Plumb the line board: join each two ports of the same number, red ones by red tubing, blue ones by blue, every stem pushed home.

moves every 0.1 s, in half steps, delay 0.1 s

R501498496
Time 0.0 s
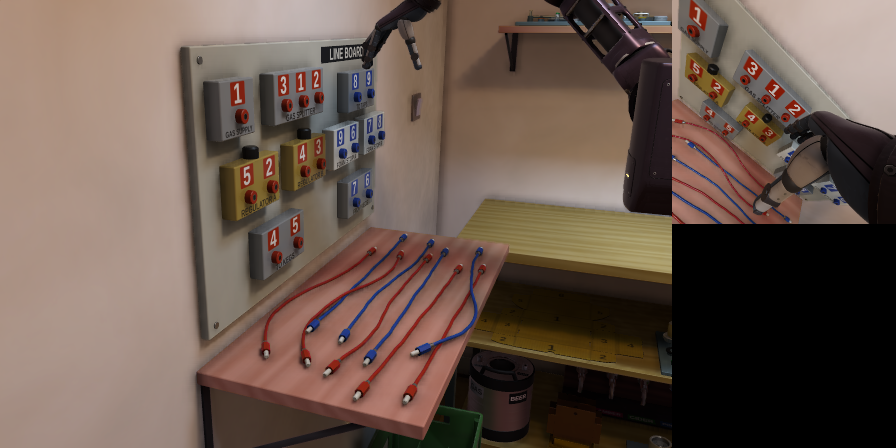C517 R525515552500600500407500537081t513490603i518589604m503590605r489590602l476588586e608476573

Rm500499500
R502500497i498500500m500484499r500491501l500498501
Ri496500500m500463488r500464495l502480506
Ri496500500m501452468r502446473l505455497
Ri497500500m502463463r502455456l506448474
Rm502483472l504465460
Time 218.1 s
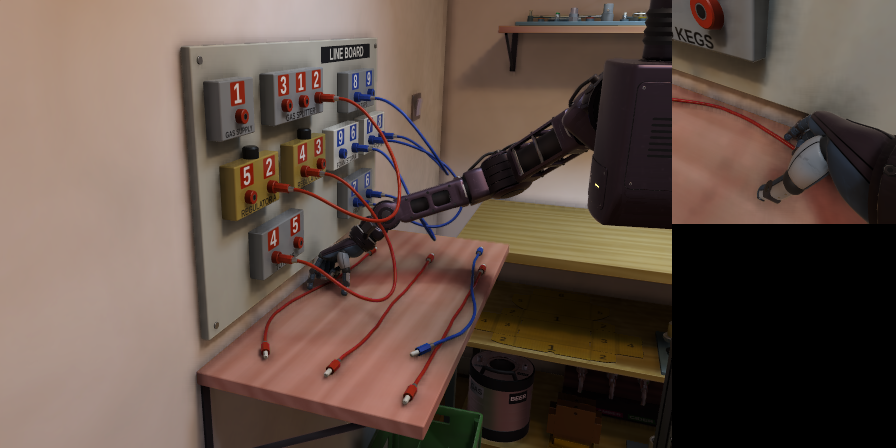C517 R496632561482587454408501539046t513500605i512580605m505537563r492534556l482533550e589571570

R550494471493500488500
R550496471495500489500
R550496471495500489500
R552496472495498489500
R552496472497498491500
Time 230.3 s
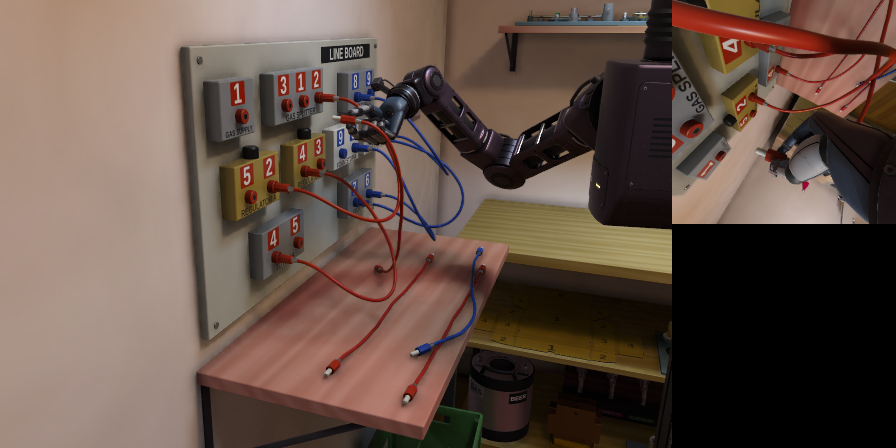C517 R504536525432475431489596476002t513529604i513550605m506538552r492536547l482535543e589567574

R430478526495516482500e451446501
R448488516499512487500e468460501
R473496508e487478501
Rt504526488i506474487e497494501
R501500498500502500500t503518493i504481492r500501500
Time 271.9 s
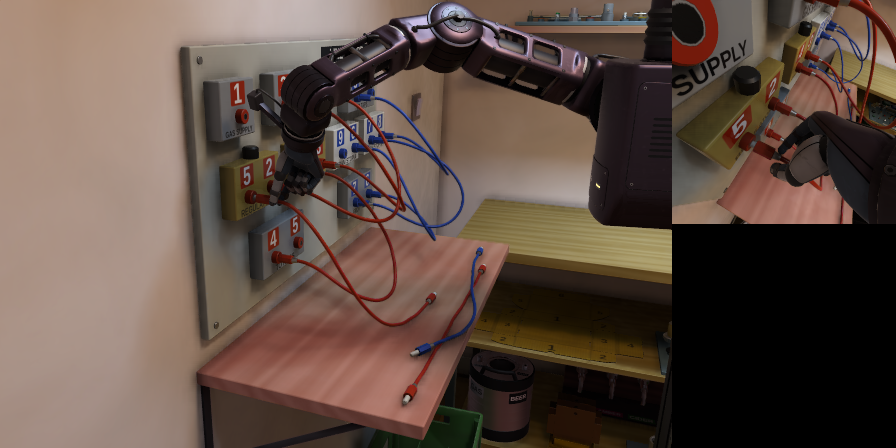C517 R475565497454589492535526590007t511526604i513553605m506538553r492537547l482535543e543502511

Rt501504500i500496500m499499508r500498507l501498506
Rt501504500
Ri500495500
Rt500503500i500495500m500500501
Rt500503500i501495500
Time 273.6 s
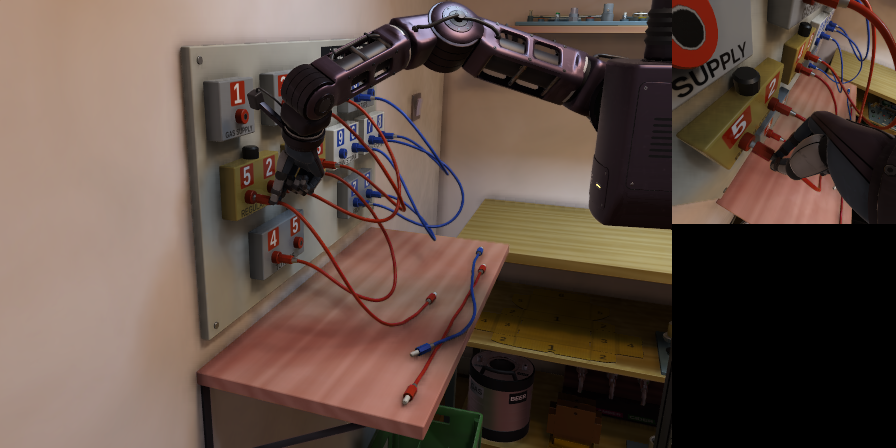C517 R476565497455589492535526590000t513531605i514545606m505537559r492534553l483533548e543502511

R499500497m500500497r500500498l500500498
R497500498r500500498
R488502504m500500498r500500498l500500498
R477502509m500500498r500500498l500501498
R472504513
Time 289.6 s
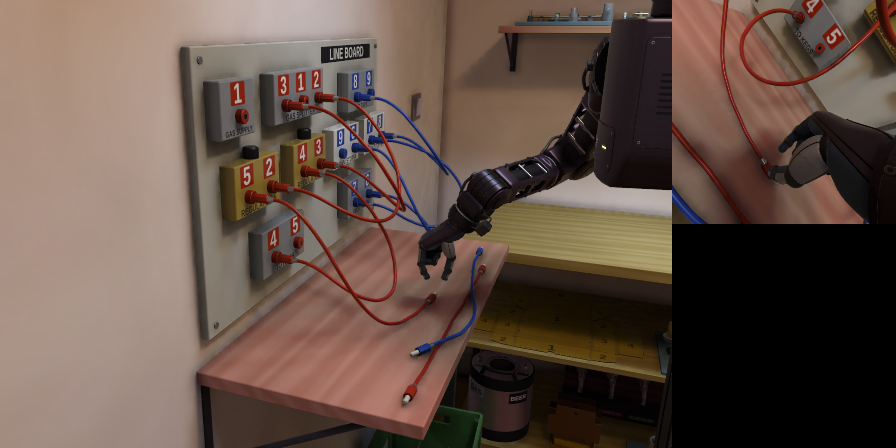C517 R550617545505599511402503520012t513522605i513556606m505537562r492534556l482532550e626561573

R509494530517494499500e518490502
R504496512510498499500e508496503
Re502498501
R499500497
R498500499500500500500
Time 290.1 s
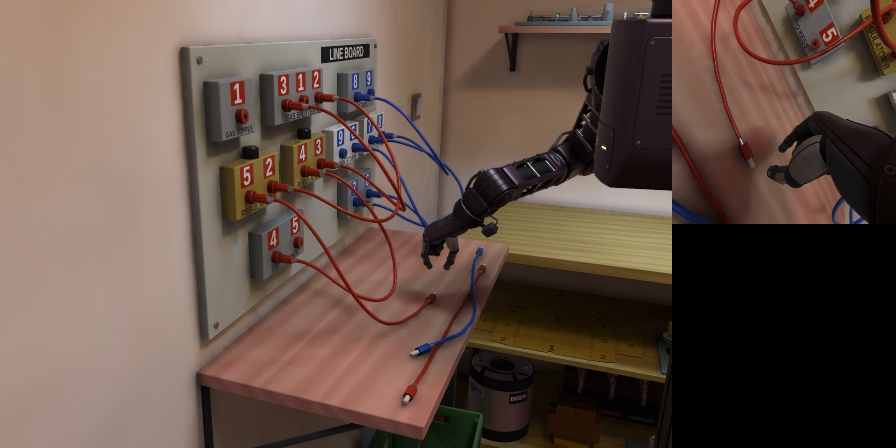C517 R552615553504597525401500516012t513522605i513556606m505537562r492534556l482532550e630559574

hold
R498510496506504499500
R491530489516514494500
R483536482523518494500e480582429
R482522481522518496500e500598395
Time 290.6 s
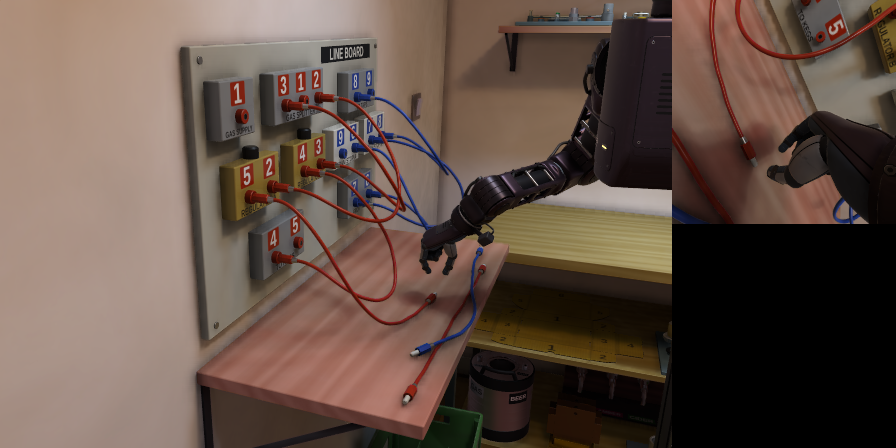C517 R551619553508595531402501522012t513522605i513556606m505537562r492534556l482532550e628564571

R482504483518518498500e520610343
R496502492516520494500e522600311
R505506496516520491500e505564345
R505520496517522492500e488534391
R501534496518524495500e480520425
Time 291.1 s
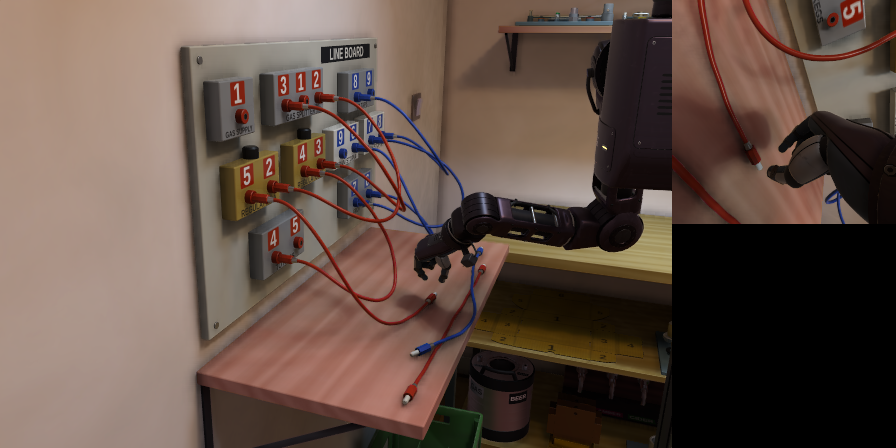C517 R549621550519589542407501538012t513522605i513556606m505537562r492534556l482532550e629587534

R499532494514518497500
hold
hold
hold
R495512497
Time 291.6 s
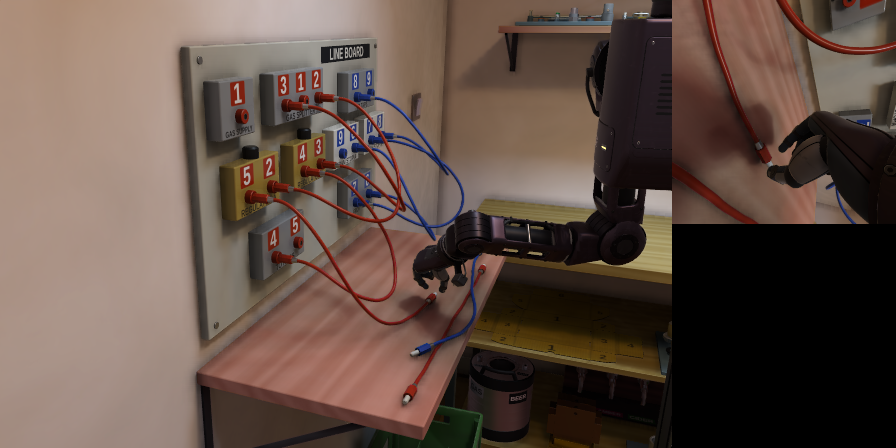C517 R549626550525585547412500547012t513522605i513556606m505537562r492534556l482532550e626590524

R490526493
R490530493
R493524496
R498514499
hold
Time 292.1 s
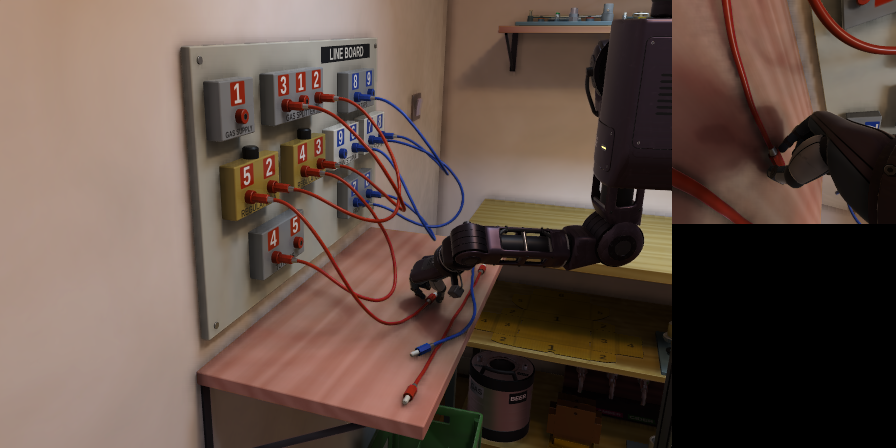C517 R548632549525585547412500547012t513522605i513556606m505537562r492534556l482532550e625590523

hold
hold
Rt500507500i500494500
hold
Rt500507500i500494500
Rt500507500i501494500
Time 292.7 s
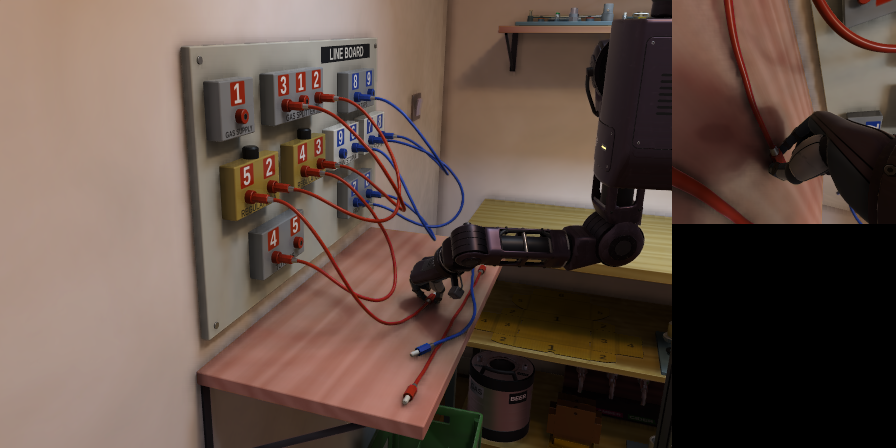C517 R548632549525585547412500547005t513527605i513552606m505537562r492534556l482532550e625590523

Rt500507498i501493498
Rt502516494i503484494m500500498r500500498l500500498
R498500499t503524489i505476488m500500497
Rt503526488i505475488r500500497
Rt503527488i505475488m500500497l501500498
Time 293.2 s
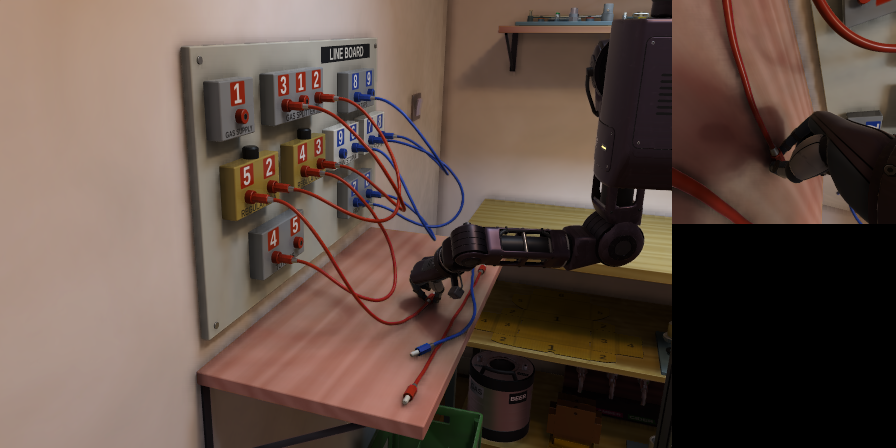C517 R548632549525585547412500547002t513528605i513550605m505537560r492534554l482533548e625590523

Rr500500498
Rm500500497r500500498l501501498
Rr500500498l500500498
hold
R503494495501498503500m500500498r500500498l500500498
R511482491500496507500
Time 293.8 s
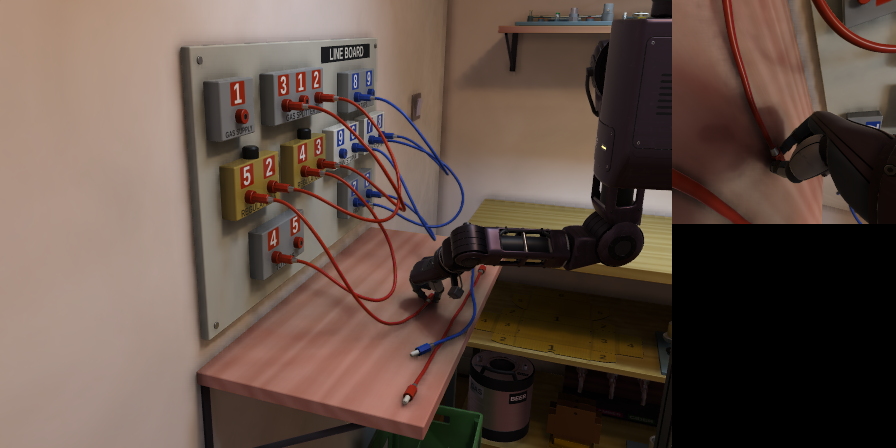C517 R548632549524585547412500547002t512529605i513550605m505537557r492533551l482533545e625590523

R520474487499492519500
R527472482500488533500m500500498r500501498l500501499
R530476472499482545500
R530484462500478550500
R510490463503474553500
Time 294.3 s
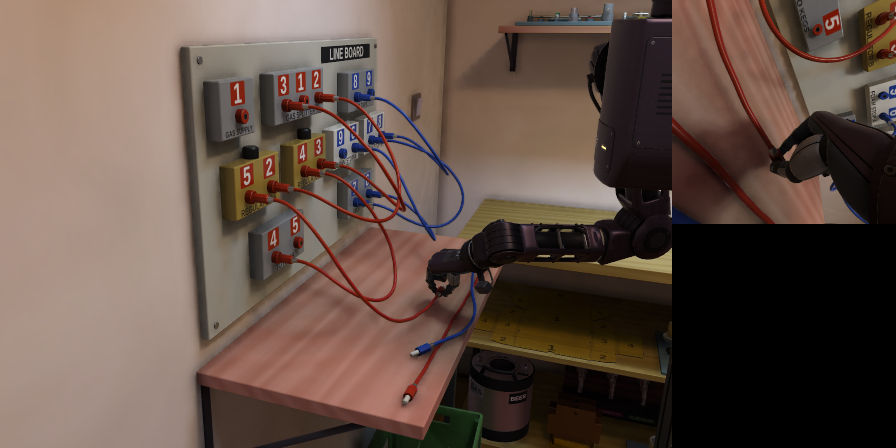C517 R553626545496588547410476537002t512529605i513550605m505537554r492534548l482534544e640587524

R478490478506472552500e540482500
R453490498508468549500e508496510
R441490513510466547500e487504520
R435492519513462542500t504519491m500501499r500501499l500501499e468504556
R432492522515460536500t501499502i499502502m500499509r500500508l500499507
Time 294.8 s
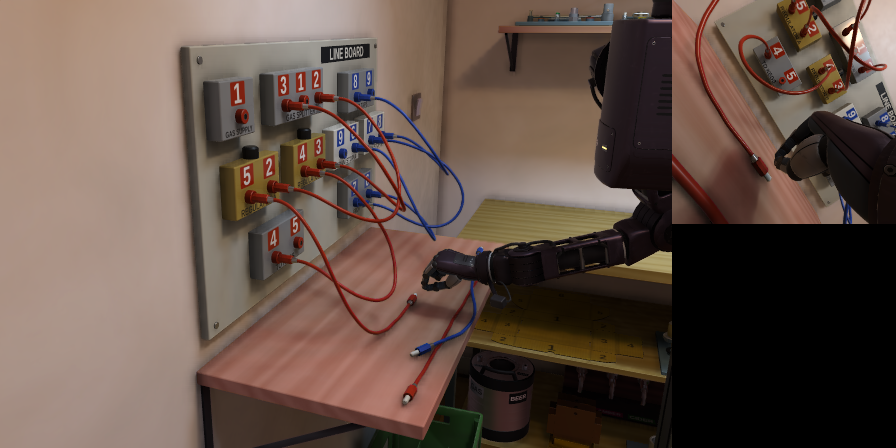C517 R543623543447572545423437511000t511536602i514542603m505537554r492534548l482534543e649583524

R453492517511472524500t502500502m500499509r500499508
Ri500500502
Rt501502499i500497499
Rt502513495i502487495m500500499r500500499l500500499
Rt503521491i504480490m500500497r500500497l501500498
